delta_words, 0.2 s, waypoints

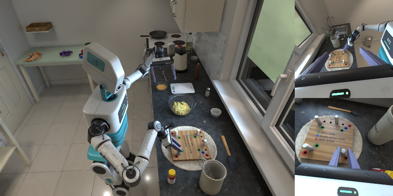R 165 1021 794, 60 80 2, 3 0 -100, 28. L 91 707 1131, 13 43 -90, -99 4 -12, 128. Base. Camera 2019, -2 61 79, 100 4 0

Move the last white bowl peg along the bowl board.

R right 70 up 13 away 30 tipaway 0 L right 0 B499500500
